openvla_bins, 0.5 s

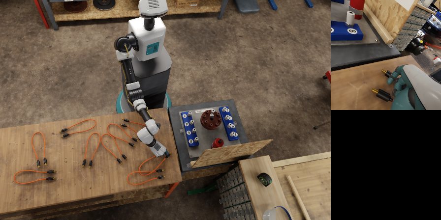R -28 258 1585, 2 31 95, 77 60 -21, 42, tips 14 7 120, 15 84 118, 6 43 75, -10 40 66, -21 39 59. Base. Camera 2387, 10 -45 -89

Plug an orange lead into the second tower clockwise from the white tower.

128 131 132 128 128 128 75 129 134 120 129 120 121 128 128 128 128 128 128 128 128 128 128 128 128
